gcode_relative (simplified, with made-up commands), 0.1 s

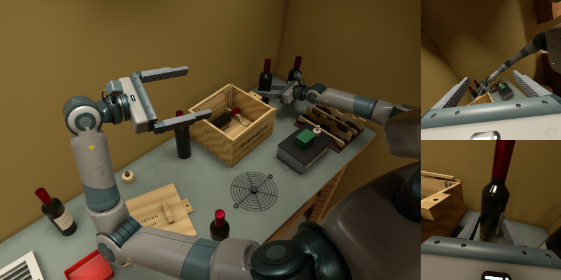R 888 -295 93, 84 41 -36, 43 -90 -2, 58. L 514 207 527, 3 -99 -14, -96 1 -27, 128. Base. Camera -34 425 989, 61 -29 -73, -45 -90 -2

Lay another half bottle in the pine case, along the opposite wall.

T1 G91 G1 X-3.0 Y-0.4 Z15.3 A1.2 B3.2 C-0.6 S48.3
T2 G91 G1 X-0.4 Y0.0 Z0.2
